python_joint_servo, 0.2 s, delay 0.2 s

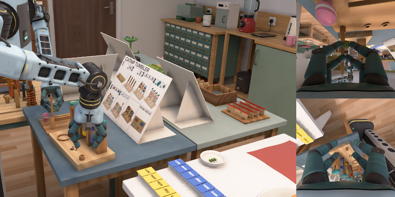R joints 71 90 -94 120 91 -70 -152, 332 -340 170, -10 19 -98, -100 -1 10, 36, tips 18 -26 131, 19 26 131, -19 26 131, -19 -26 131. L joints 7 82 -82 133 -148 0 76, 179 116 96, 17 -77 -61, 98 21 1, 15, tips 18 16 131, 19 -15 131, -19 -7 128, -19 6 128. Torso joints 795. Base. Camera 361 -1252 661, 16 92 -36, 99 -16 4
right.servo_j([1.242, 1.570, -1.635, 2.100, 1.590, -1.222, -2.655])
right.gripper.move(0.036)
right.move_thumb(0.018, -0.026, 0.131)
right.move_index(0.019, 0.026, 0.131)
right.move_middle(-0.019, 0.026, 0.131)
right.move_ring(-0.019, -0.026, 0.131)
left.servo_j([0.122, 1.428, -1.435, 2.316, -2.588, 0.008, 1.333])
left.gripper.move(0.015)
left.move_thumb(0.018, 0.016, 0.131)
left.move_index(0.019, -0.015, 0.131)
left.move_middle(-0.019, -0.007, 0.128)
left.move_ring(-0.019, 0.006, 0.128)
torso.move(0.795)
base.move(0.000, 0.000, 0.000)

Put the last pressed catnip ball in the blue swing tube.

right.servo_j([1.242, 1.569, -1.635, 2.099, 1.591, -1.223, -2.655])
right.move_thumb(0.018, -0.027, 0.131)
right.move_ring(-0.019, -0.025, 0.131)
left.servo_j([0.896, 1.409, -1.884, 2.346, -1.987, 0.198, 0.941])
left.gripper.move(0.000)
left.move_thumb(0.018, 0.006, 0.127)
left.move_index(0.019, 0.000, 0.124)
left.move_middle(-0.019, -0.001, 0.125)
left.move_ring(-0.019, 0.001, 0.125)
